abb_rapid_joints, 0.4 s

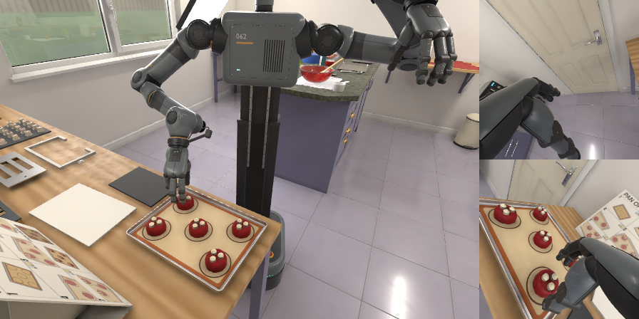R joints 7 56 -45 122 11 -61 60, 488 -196 65, 0 1 -100, 100 6 0, 74, tips 17 2 124, 28 92 125, 6 92 125, -13 40 66. L joints 1 80 33 137 77 -99 53, 440 358 445, 0 -2 -100, -97 -24 0, 96, tips 17 13 122, 29 -106 123, 6 -107 125, -18 -107 121. Torso joints 803. Base. Camera 1081 56 572, -84 -11 -53, -14 99 2
T_ROB_R: MoveAbsJ [7.1,55.9,-44.6,122.2,10.8,-60.7,60.5], vmax, fine, tool0;
T_ROB_R: g_MoveTo 73.9;
T_ROB_R: Set_thumb [16.6,1.6,123.6];
T_ROB_R: Set_index [27.7,92.1,124.8];
T_ROB_R: Set_middle [5.6,91.9,124.5];
T_ROB_R: Set_ring [-13.1,40.1,66.2];
T_ROB_L: MoveAbsJ [0.9,80.2,33.0,137.4,76.7,-99.3,53.0], vmax, fine, tool0;
T_ROB_L: g_MoveTo 96.0;
T_ROB_L: Set_thumb [16.9,12.7,122.0];
T_ROB_L: Set_index [29.1,-106.0,123.5];
T_ROB_L: Set_middle [5.6,-106.9,124.6];
T_ROB_L: Set_ring [-18.0,-107.0,121.0];
Set_torso [802.8];
Set_base [0.0,0.0,0.0];

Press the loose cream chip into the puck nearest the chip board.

T_ROB_R: MoveAbsJ [8.0,55.5,-44.5,122.7,11.5,-62.1,60.3], vmax, fine, tool0;
T_ROB_R: Set_thumb [16.7,2.1,123.6];
T_ROB_R: Set_index [27.8,92.3,124.8];
T_ROB_R: Set_middle [5.6,92.1,124.6];
T_ROB_R: Set_ring [-13.1,40.1,65.9];
